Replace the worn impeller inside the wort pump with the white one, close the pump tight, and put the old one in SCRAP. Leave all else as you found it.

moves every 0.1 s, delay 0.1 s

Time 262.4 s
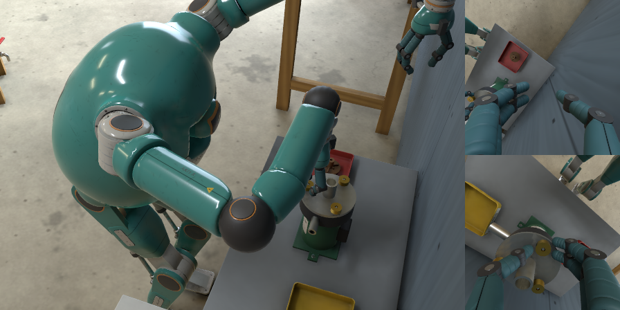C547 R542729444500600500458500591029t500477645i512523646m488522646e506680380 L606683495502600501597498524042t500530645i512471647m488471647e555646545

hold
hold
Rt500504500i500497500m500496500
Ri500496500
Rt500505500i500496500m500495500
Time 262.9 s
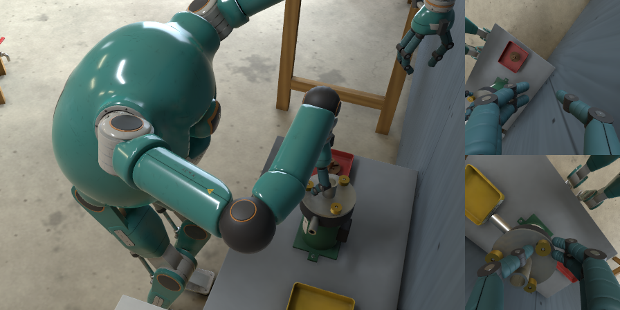C547 R542729444500600500449500586028t500477645i512522646m488521646e506680380 L606683495502600501597498524042t500530645i512471647m488471647e555646545

Rt500505500i500496500m500495500
Rt500505500i500496500m500496500
Rt500499500i500496500m500495500
Ri500496500m500500501
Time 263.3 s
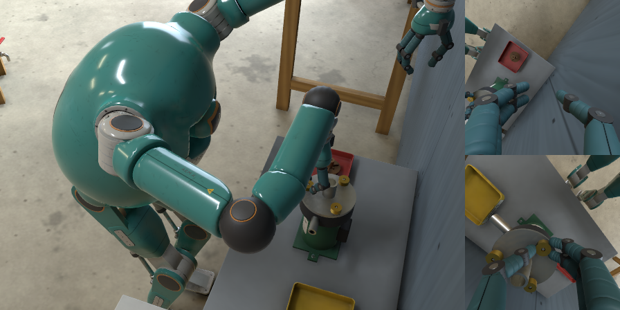C547 R542729444500600500449500586017t500482646i512517646m488516647e506680380 L606683495502600501597498524042t500530645i512471647m488471647e555646545

R500500500500502500500t500507498i500496499m500496499e499495500
R500500499500511500500t500522491i500487495m500486494
R500500499500520500500t500528486i500483492m500480490
R499500500500524500500t500525487i500482492
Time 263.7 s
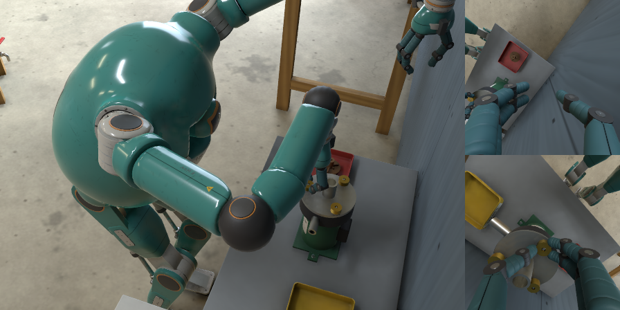C547 R542729444500600500460500591014t500484645i512515646m488515647e505679379 L606683495502600501597498524042t500530645i512471647m488471647e555646545

R499500500500524500500t500525487i500482492m500480491
R499500500500525500500i500481492m500480491
R499500500500525500500t500527486i500480491m500478490
R499500500500524500500t500528485i500479491
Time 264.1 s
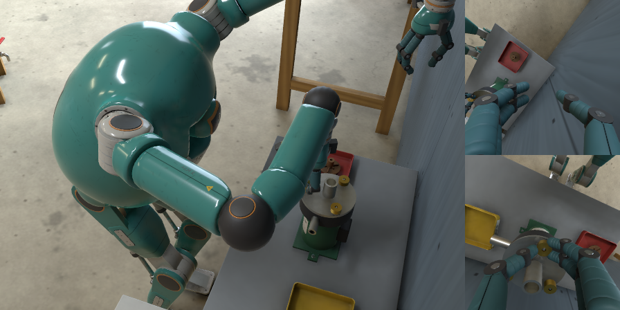C547 R542729444500600500495500600013t500485645i512515646m488514646e505679379 L606683495502600501597498524042t500530645i512471647m488471647e555646545

R499499500500525500500t500530482i500477489m500475488
R499499500500525500500t500533479i500474487m500473486e498496498
R499500500500525500500t500533480
R499499500500525500500m500472486
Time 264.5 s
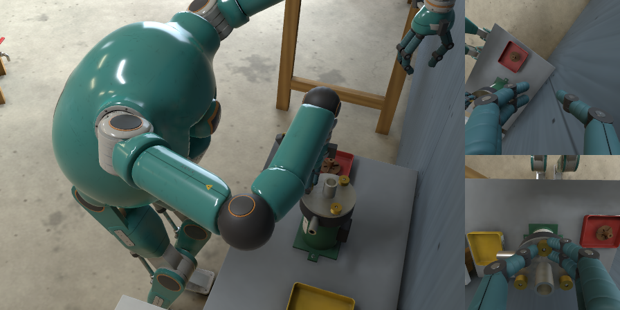C547 R542729444500600500532500595012t500486644i512515646m488514646e505678379 L606683495502600502597498524042t500530645i512471647m488471647e555646545

R499499500500524500500
R500499500500519500500
R500499500500513500500
R500500500500499500500
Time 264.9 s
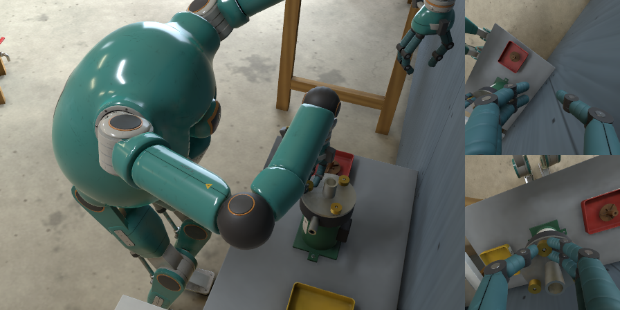C547 R542729444500600500559500581012t500486645i512515646m488515646e505677379 L606683495502600501597498524042t500530645i512471647m488471647e555646545

hold
L500500500
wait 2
Rt500528484i500478489m500476488
R500500500500501500500t500513495i500490497m500489496
Rt500499500i500501500m500501500
Rt500498500i500502500m500502500
R500499500t500497500i500503500m500503500
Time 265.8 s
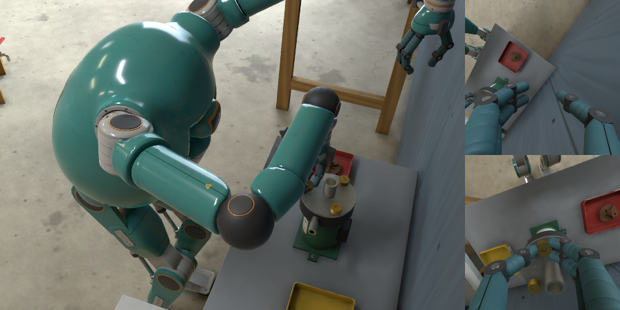C547 R542729444500600500556500583014t500484645i512516646m488515647e505677379 L606683495502600501597498524042t500530645i512471647m488471647e555646545

R500498501t500497500i500503500m500503500
R500494501t500491500i500509500m500509500
R500489500i500509500
R500484500i500505500m500506500
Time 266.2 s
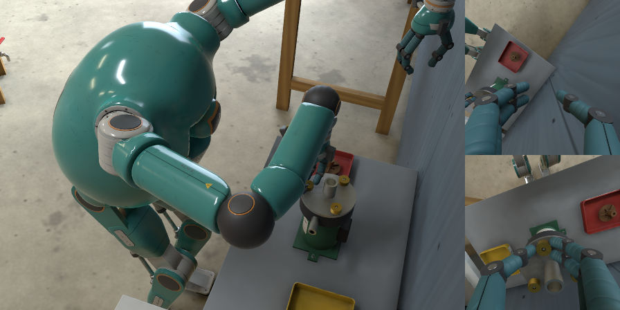C547 R542728444500600500556500583024t500479645i512520646m488520647e505677379 L606683495502600501597498524042t500530645i512471647m488471647e555646545

R500480499m500502500
R498470497
R494461492500499500500
R485466480500495500500
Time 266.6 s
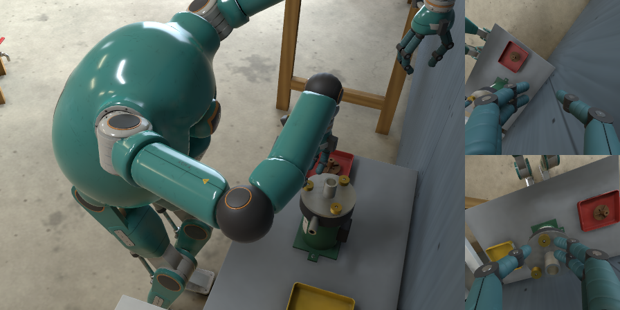C547 R541719443500600500556500583035t500474645i512526646m488526647e504672380 L606683495502600501597498524042t500530645i512471647m488471647e555646545

R476478467500491500500e470491476
R471488460500490501500e461496470
R470493457500490501500e455497470
R471496459500491500500e454499474
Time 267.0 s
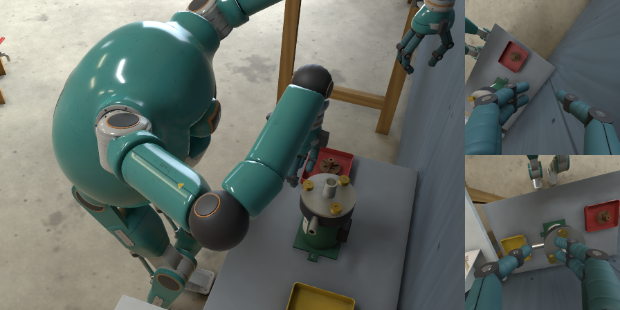C547 R532707431500600500547500588035t500474645i512526646m488526647e492668371 L606682495502600501597498524042t500530645i512471647m488471647e555646545

R474495463499491500500e458501479
R480496473499493500500
R487498482500496501500
R494499491500498501500
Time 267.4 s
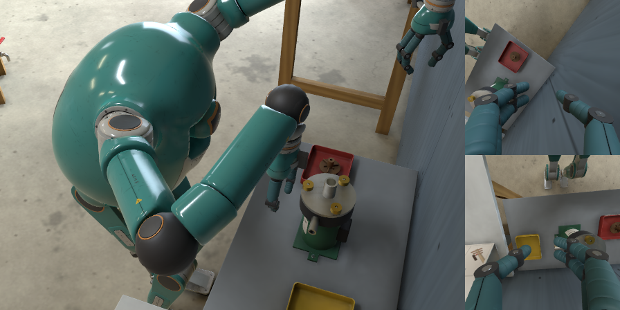C547 R521706415501600500535500594035t500473645i512525646m488526647e474668361 L606682495502600501597498524042t500530645i512471647m488471647e555646545

hold
hold
hold
R500500500
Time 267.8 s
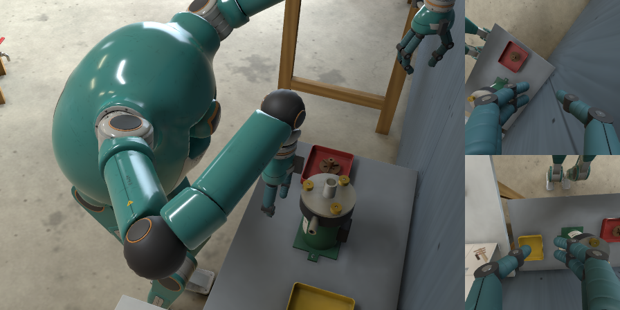C547 R520705413500600500534500594035t500473645i512525646m488526647e471668360 L606683495502600501597498524042t500530645i512471647m488471647e555646545

hold
hold
hold
hold
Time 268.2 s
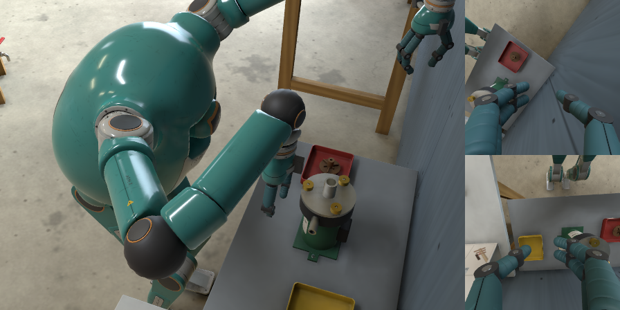C547 R520705413500600500534500594035t500473645i512525646m488526647e471668360 L606683495502600501597498524042t500530645i512471647m488471647e555647545

hold
hold
hold
hold
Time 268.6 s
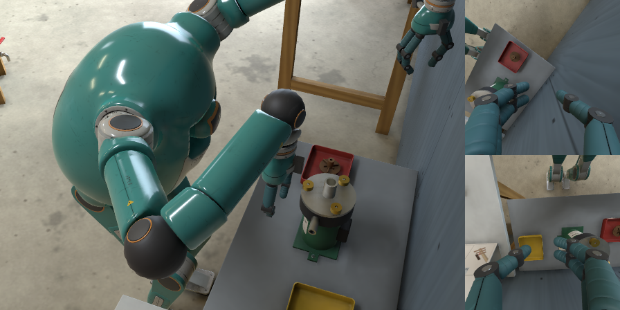C547 R520705413500600500534500594035t500473645i512525646m488526647e471668360 L606683495502600501597498524042t500530645i512471647m488471647e555647545

done
